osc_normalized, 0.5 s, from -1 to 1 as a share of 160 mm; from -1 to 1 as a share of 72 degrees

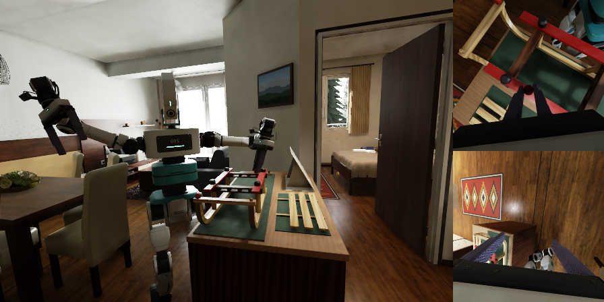R 407 -435 445, 26 32 -91, -60 -69 -42, 128. L 432 380 240, 0 -31 -95, -100 -2 1, 25. Base. Camera 1387 -187 504, -92 38 -14, 39 92 -5

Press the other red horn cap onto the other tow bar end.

[0.000, 0.000, 0.000, 0.000, 0.000, 0.000, -1.00, 0.614, -0.425, -0.011, -0.001, 0.003, 0.134, 1.00, 0.000, 0.000, 0.000]
